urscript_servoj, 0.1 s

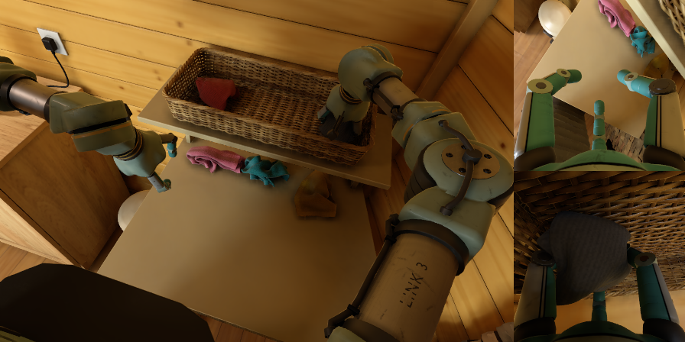R joints 95 27 -103 58 104 -71 5, 744 -242 360, 44 0 -90, 58 76 29, 36, tips 0 -31 147, 21 12 148, -20 11 148. L joints 87 34 -92 130 -156 111 40, 466 115 340, 43 0 -91, 85 -34 40, 60, tips 0 38 146, 33 -19 147, -33 -19 147. Torso joints 496. Base. Camera 118 -174 874, 60 13 -79, 29 -95 7
servoj([1.6559, 0.4690, -1.7956, 1.0123, 1.8222, -1.2470, 0.0806]) # right
rq_move(190) # right
set_thumb([0.000, -0.031, 0.147]) # right
set_index([0.021, 0.012, 0.148]) # right
set_middle([-0.020, 0.011, 0.148]) # right
servoj([1.5249, 0.5891, -1.6127, 2.2685, -2.7170, 1.9433, 0.7003]) # left
rq_move(148) # left
set_thumb([0.000, 0.038, 0.146]) # left
set_index([0.033, -0.019, 0.147]) # left
set_middle([-0.033, -0.019, 0.147]) # left
set_torso([0.496])
set_base([0.000, 0.000, 0.0000])

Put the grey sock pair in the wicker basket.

rq_move(82) # right
set_thumb([0.000, -0.057, 0.146]) # right
set_index([0.049, 0.028, 0.146]) # right
set_middle([-0.049, 0.029, 0.146]) # right
rq_move(147) # left
set_thumb([0.000, 0.038, 0.147]) # left
set_base([0.000, 0.000, -0.0003])
